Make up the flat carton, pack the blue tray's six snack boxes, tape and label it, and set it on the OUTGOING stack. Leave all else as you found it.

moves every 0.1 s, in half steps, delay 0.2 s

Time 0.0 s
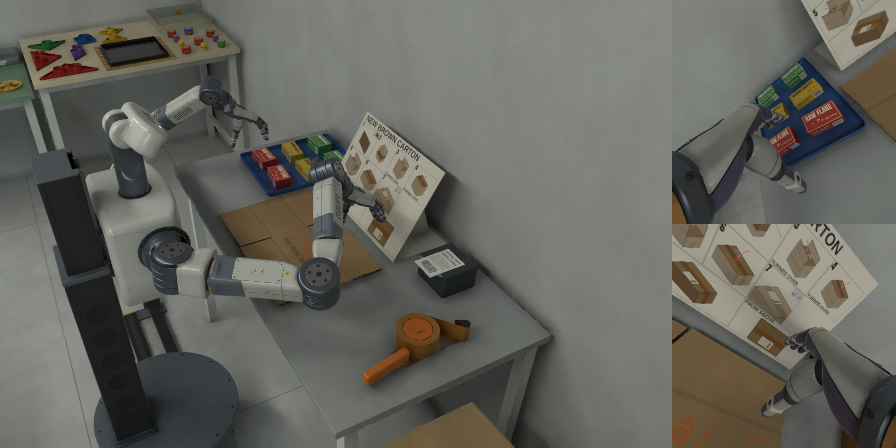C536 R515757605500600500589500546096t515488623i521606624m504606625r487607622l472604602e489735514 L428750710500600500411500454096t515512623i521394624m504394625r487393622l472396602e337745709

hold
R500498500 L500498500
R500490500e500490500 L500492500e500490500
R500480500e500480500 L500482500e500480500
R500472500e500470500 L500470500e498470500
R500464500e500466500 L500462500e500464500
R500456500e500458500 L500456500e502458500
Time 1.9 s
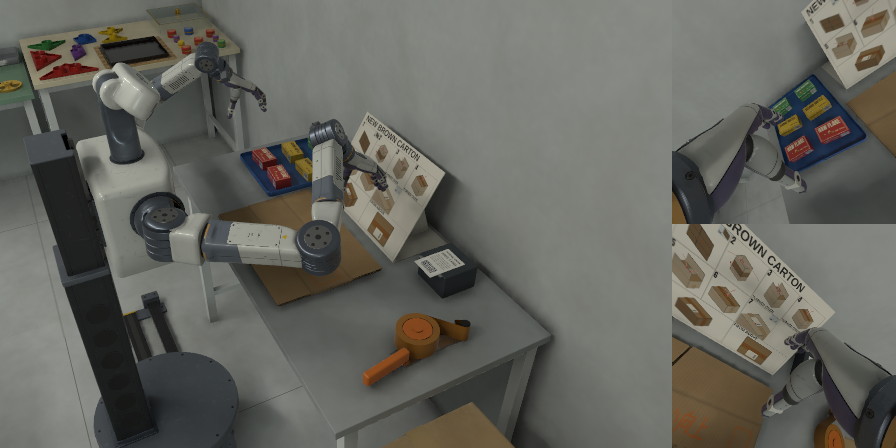C536 R515727605500600500589500546096t515488623i521606624m504606625r487607622l472604602e489706515 L428721710500600500411500454096t515512623i521394624m504394625r487393622l472396602e338717709

R500454500e500456500 L500454500e502458500
R500454500e500454500 L500454500e500454500
R500458500e500456500 L500456500e498454500
R500456500e500456500 L500456500e500456500
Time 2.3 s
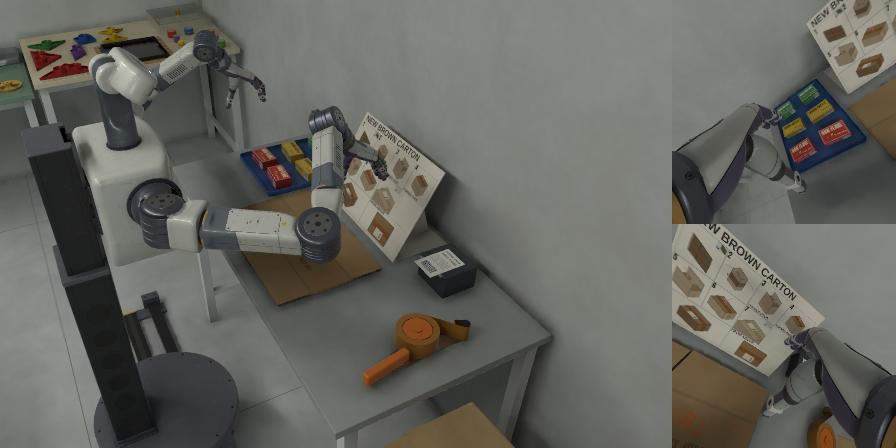C536 R515719605500600500589500546096t515488623i521606624m504606625r487607622l472604602e489697515 L428712710500600500411500454096t515512623i521394624m504394625r487393622l472396602e338708709

R500454500e500456500 L500456500e500456500
R500456500e500456500 L500458500e500456500
R500462500e500460500 L500462500e498460500
R500464500e500464500 L500464500e500464500
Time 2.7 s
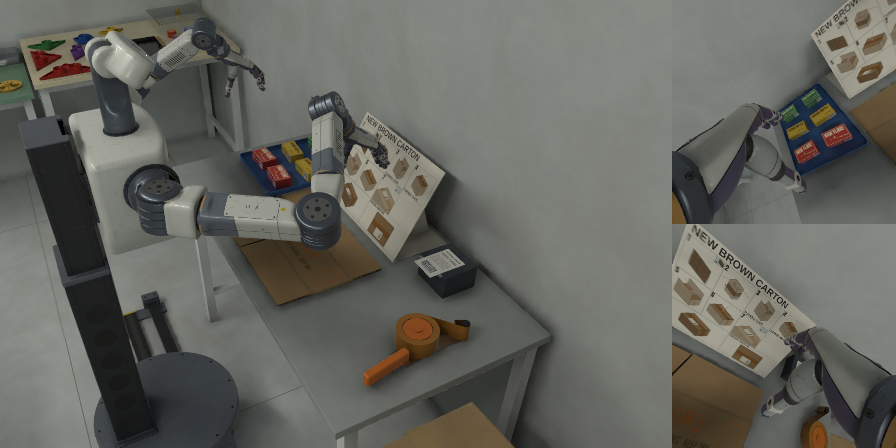C536 R515710605500600500589500546096t515488623i521606624m504606625r487607622l472604602e489688515 L428703710500600500411500454096t515512623i521394624m504394625r487393622l472396602e338699709

R500464500e500464500 L500464500e500464500
R500464500e500464500 L500464500e500462500
R500466500e500464500 L500466500e500464500
R500468500e500468500 L500468500e500466500
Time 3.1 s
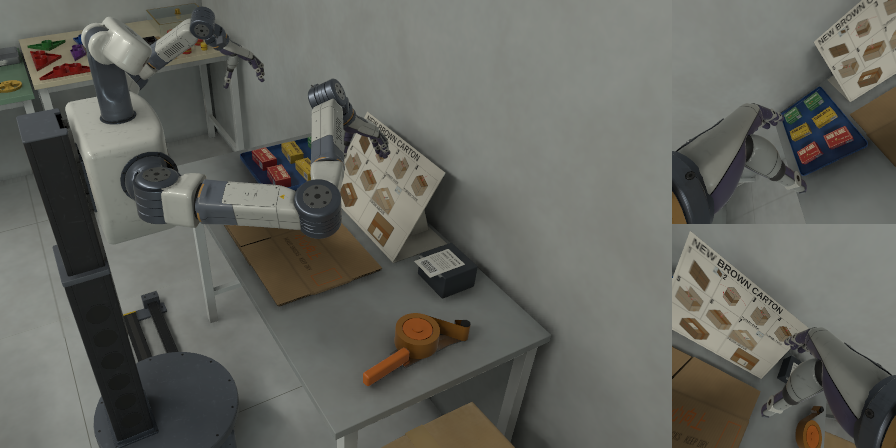C536 R515701605500600500589500546096t515488623i521606624m504606625r487607622l472604602e489680515 L428695710500600500411500454096t515512623i521394624m504394625r487393622l472396602e338692709

R500468500e500468500 L500468500e500468500
R500468500e500468500 L500468500e500468500
R500470500e500468500 L500468500e500468500
R500474500e500472498 L500472500e498468498
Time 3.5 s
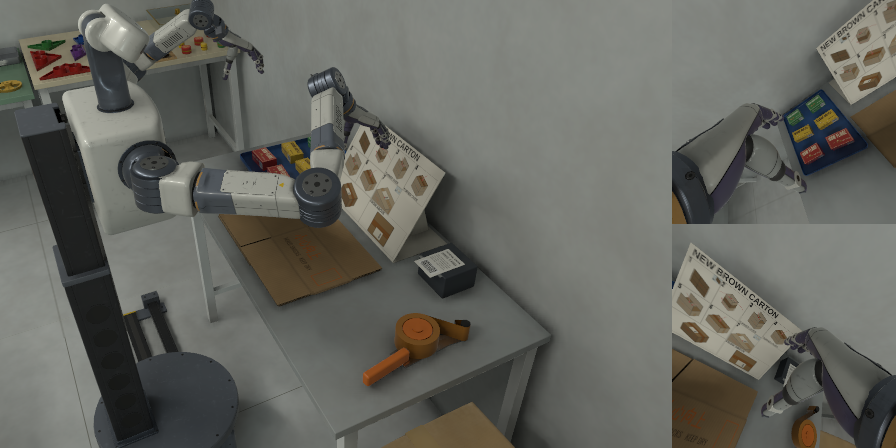C536 R515695605500600500589500546096t515488623i521606624m504606625r487607622l472604602e489674515 L428689710500600500411500454096t515512623i521394624m504394625r487393622l472396602e338685709

R500482500e500476498 L500482500e492470497
hold
hold
hold
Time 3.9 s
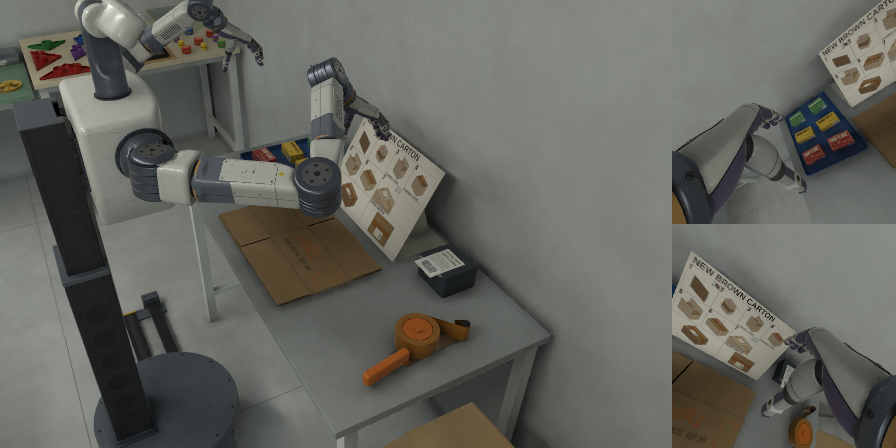C536 R515691605500600500589500546096t515488623i521606624m504606625r487607622l472604602e489669514 L428684710500600500411500454096t515512623i521394624m504394625r487393622l472396602e337679708

hold
L500498500
hold
Lt504498501i500498499
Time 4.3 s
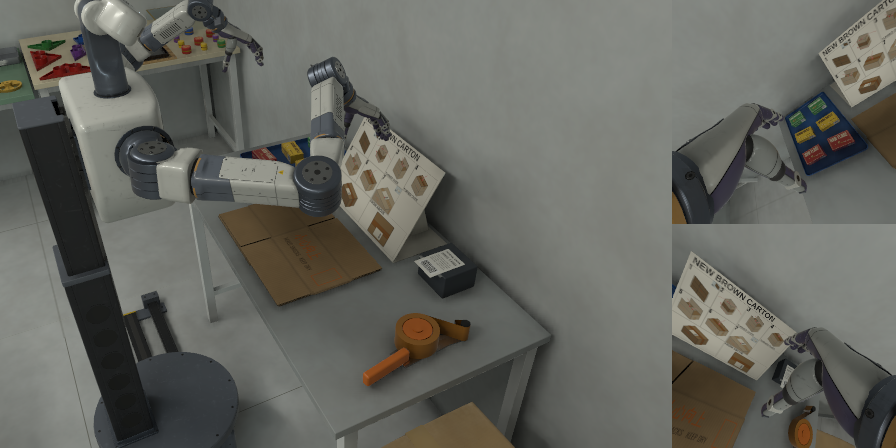C536 R515691605500600500589500546096t515488623i521606624m504606625r487607622l472604602e489669514 L428684710500600500411500454096t515512623i521394624m504394625r487393622l472396602e337679708

Lt531479502i501490496m500493499r500498499
Lt555449491i503474485m500482496r499488496l498496498
Lt554422471i505467477m500469489r497480491l494491493
Lt519412454i505473478m500463480r496468480l490485487
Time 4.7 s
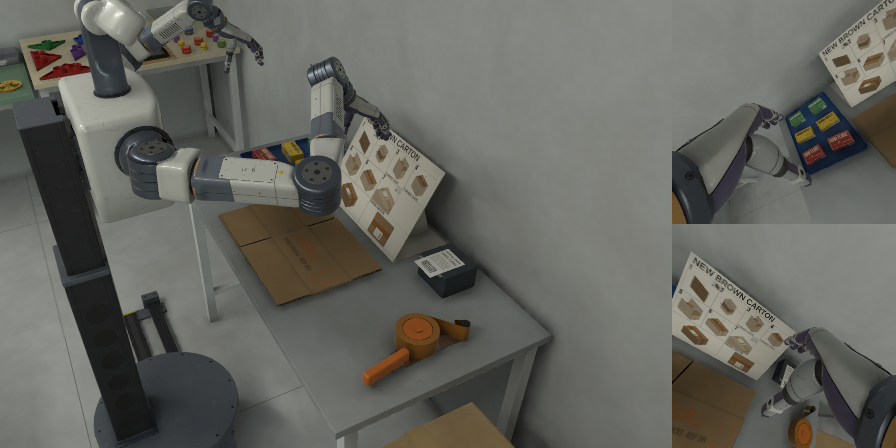C536 R515691605500600500589500546096t515488623i521606624m504606625r487607622l472604602e489669514 L428684710500600500411500454086t560480621i523378616m504381623r487385619l471394601e337679708

Lt489433461i503483483m500476485l491485485
Li501492491m500489490r498486488
Lt485486493m501494494r499495494l497494493
Lt491495498
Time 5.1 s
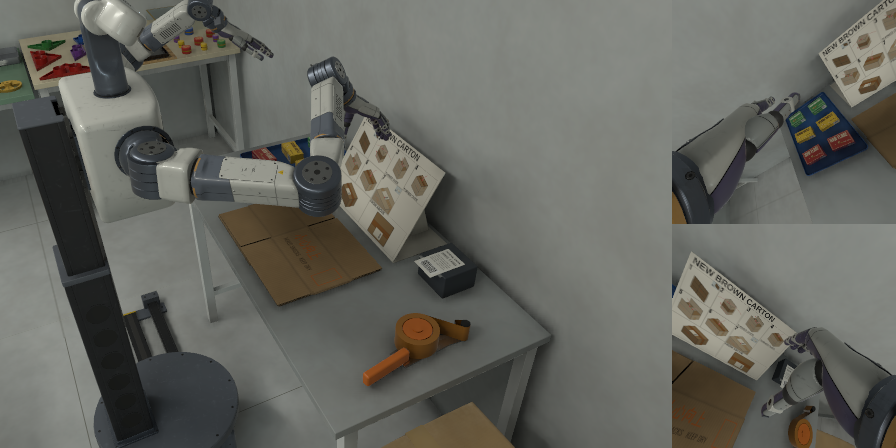C536 R515691605500600500589500546096t515488623i521606624m504606625r487607622l472604602e489669514 L428684710500600500411500454030t562400577i526359600m504351606r483357600l462380590e337679709

Rt504502501i500502499 Lt494497499
Rt531521502i501510496m500507499r500502499 Lt499499499
Rt555551491i503526485m500518496r499512496l498504498 Lt499499499l499498497
Rt554578471i505533477m500531489r497520491l494509493 Lt501500499
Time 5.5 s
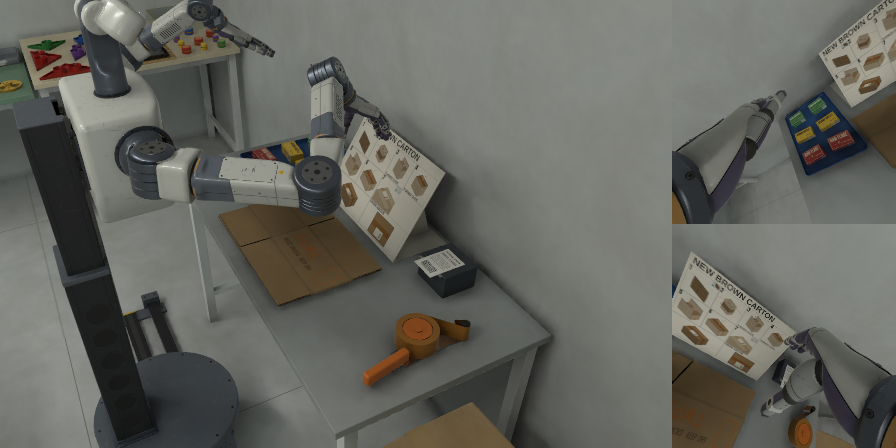C536 R515691605500600500589500546096t534498625i522610622m504611625r487608621l472604602e489669514 L428684710500600500411500454029t556397575i526360601m505346602r483356598l461380588e337679708

Rt519588454i505527477m500537480r496532480l490515487 Lt499499499
Rt489567461i503517483m501524485r496524482l491515485
Ri501508492m501511491r498514488
Rt486514491i500504495m500505494r499506494l497506493
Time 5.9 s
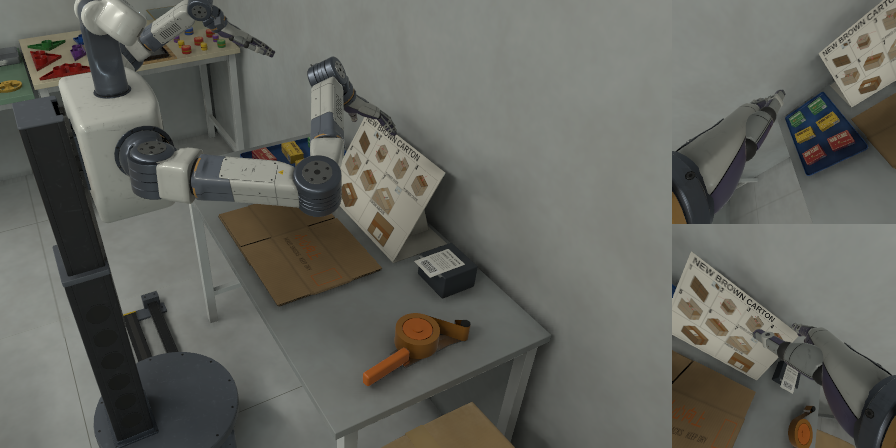C536 R515691605500600500589500546035t568595579i526641601m504649607r483641602l463618591e489669514 L428684710500600500411500454028t556396574i526360601m505346602r483356598l461380589e337679708

Rt491506497i500502497
R496514501504498514500m500503497 L502500498496500499500
R490542503516494542500 L505500493487496496500
R486564504522496567500l499502497 L508502489481494493500
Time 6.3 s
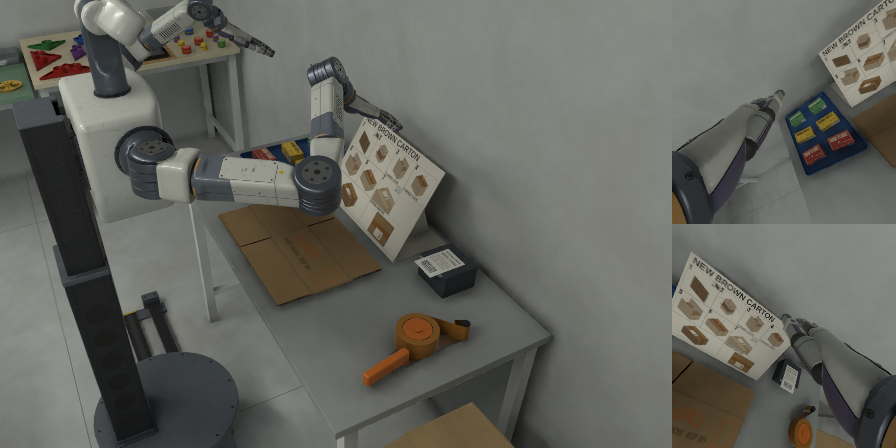C536 R514693605493600502588505547030t556604574i526643597m504653602r482645598l461620588e489670514 L428684710500600498411499454028t556396574i526360601m505346602r483356598l461380589e337679708

R486564502522502580500 L510502486478494491500
R484552500514510583500 L510504488478496491500
R484538498508518582500 L509504491478494491500
R483530496502524581500 L504504489477494493500
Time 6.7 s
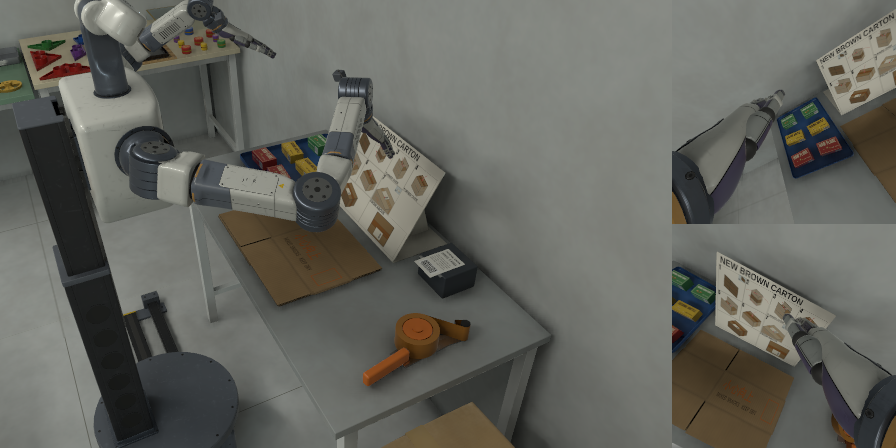C536 R510703606448584515578539548030t556604574i526643597m504653602r482645598l461620589e488679513 L430684707506599485413498451028t556396574i526360601m505346602r483356598l461380589e336680708

R485520496497528577500 L504504489477494493500
R487516494493530576500 L506504487477494493500
R489508494489532574500 L506504489479494493500
R489504494487534575500 L506506489479494493500
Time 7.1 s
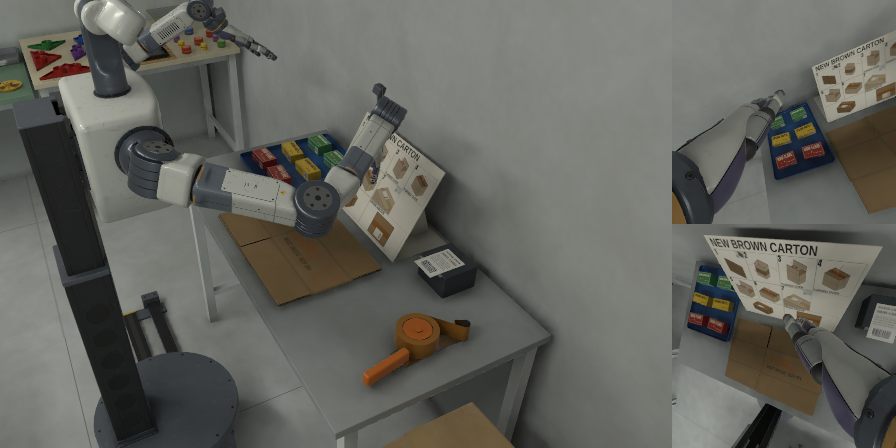C536 R505706606415545528553577535030t556604574i526643597m504653602r482645598l461620589e487686517 L432685704512595470415494448028t556396574i526360601m505346602r483356598l461380589e334681708

R491500493485536573500 L504506489477494493500
R493498493482536571500 L504506489477494493500
R495494493480536572500 L502506490477494495500
R497492492480536572500 L502510490477494495500
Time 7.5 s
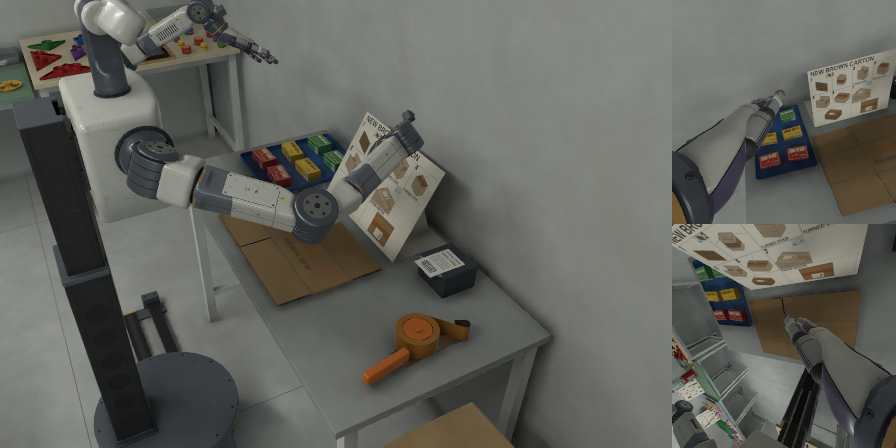C536 R503705606413502549512598517030t556604574i526643597m504653602r482645598l461620589e486691517 L433686701517588456417489446028t556396574i526360601m505346602r483356598l461380589e331682707

R497494494478534572500 L503510492477494495500
R498492498478532572500 L501510492477494497500
R498492502479530574500 L501512492478494499500
R499492504479530574500 L499514492478494499500
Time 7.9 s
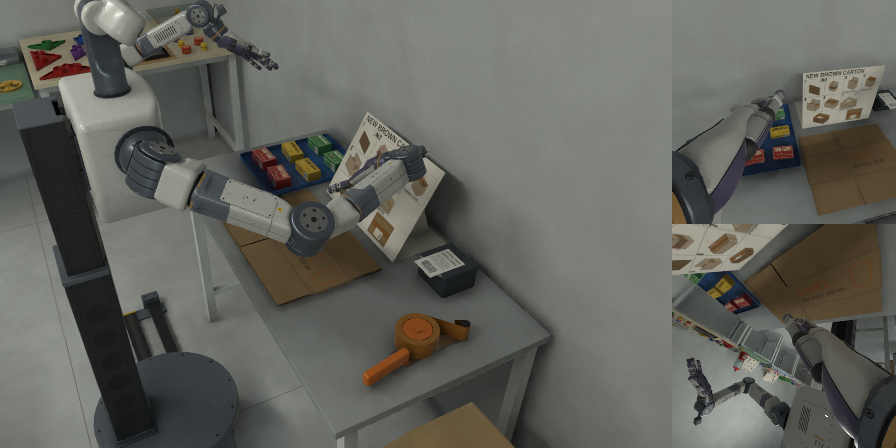C536 R503701606439468573458591505030t556604574i526643597m504653602r482645598l461620589e483698513 L434688699522578441419481444028t556396574i526360601m505346602r483356598l461380589e329682706

R501494504479528576500 L499516492476494500500e483500494
R499494506481526576500 L497518494476494502500
R497496508481522576500 L495520497478494503500
R498498510481520578500 L492524497479494505500
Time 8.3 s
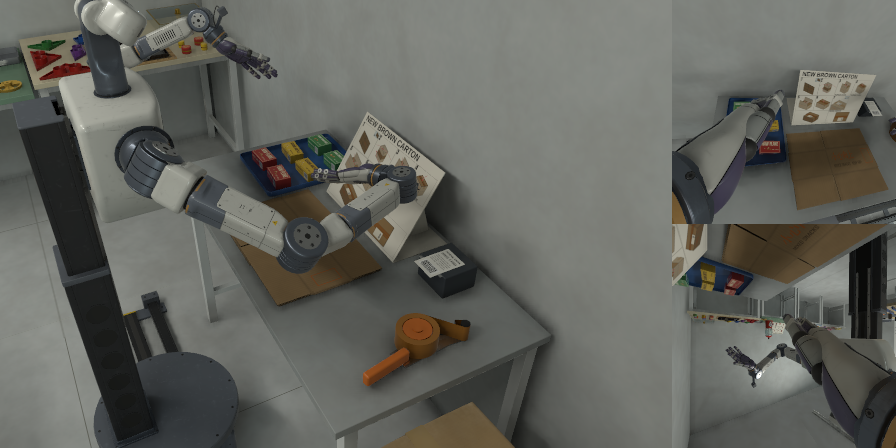C536 R505700607472457586422562506030t556604574i526643597m504653602r482645598l461620589e479704507 L434691697525568431421473445028t556396574i526360601m505346602r483356598l461380589e326683705

R498502514481518580500 L490528498479492507500
R496504515481514580500 L488530500479492509500
R492506517481510580500e482516474 L486532502481492511500
R492508517483508579500e482514476 L484534504482492513500
